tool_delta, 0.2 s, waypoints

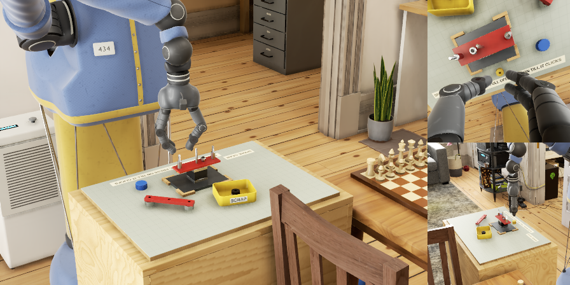R -103 797 1780, 0 100 -1, -99 0 -13, 26, tips 0 -25 176, 15 23 179, -15 24 179. Camera 894, -1 41 91, 100 1 0

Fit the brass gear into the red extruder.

R499500523499499501499t500500500i500500500m500500500
